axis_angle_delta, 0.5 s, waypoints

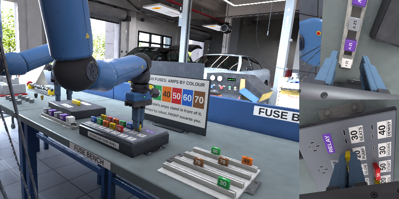R 448 -95 939, 0 0 -100, -100 -3 0, 8. L 364 305 984, 0 0 -100, 100 3 0, 44. Base. Camera -115 -655 1176, 73 66 -18, 68 -73 5

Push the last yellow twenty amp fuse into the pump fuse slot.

right position: 0.0 0.0 -2.1; rotation: -0.58 -0.81 0.03 0.1; gripper: 0.0
left position: 0.0 0.0 0.0
base: 0.0 0.0 0.0
